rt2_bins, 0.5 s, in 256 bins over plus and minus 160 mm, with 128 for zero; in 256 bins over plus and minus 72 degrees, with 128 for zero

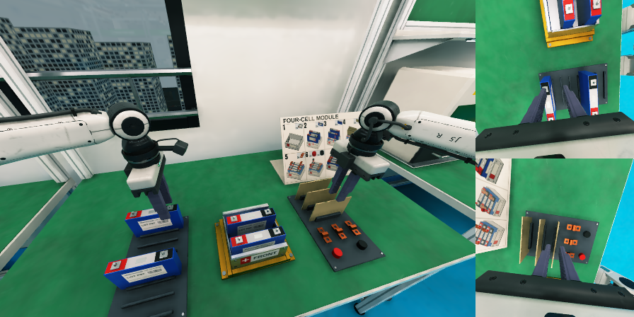R 434 -406 130, 0 0 -100, -100 -3 0, 22. L 481 123 144, 0 -1 -100, -100 -2 0, 44. Base. Camera 156 -18 519, 80 -17 -58, -21 -98 0

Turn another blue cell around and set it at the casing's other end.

0 128 128 128 128 128 128 211 147 166 126 128 128 128 168 128 128 128
